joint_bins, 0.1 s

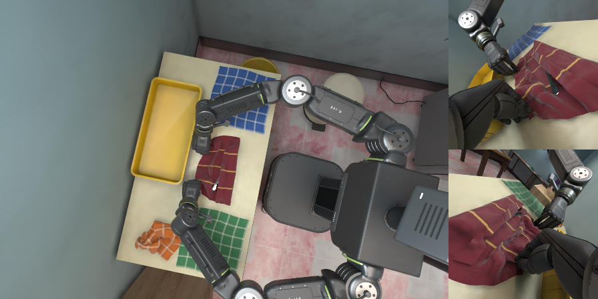R joints 87 20 -103 52 135 -63 -76, 608 -65 12, 0 4 -100, -7 100 4, 0, tips 11 36 104, 18 40 105, 3 37 105, -11 38 102, -23 40 92. L joints 88 30 -102 67 126 -51 -58, 602 90 12, 1 -3 -100, -18 98 -3, 0, tips 12 -41 104, 19 -40 105, 4 -38 105, -11 -38 102, -23 -40 92. Torso joints 587. Base. Camera 517 -6 995, 2 -7 -100, -97 -26 0

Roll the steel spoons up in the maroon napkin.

129 128 128 128 128 128 128 0 128 128 128 128 128 128 128 128 128 128 128 128 128 128 128 129 129 128 129 128 128 129 0 128 128 128 128 128 128 128 128 128 128 128 128 128 128 128 128 128 128 128
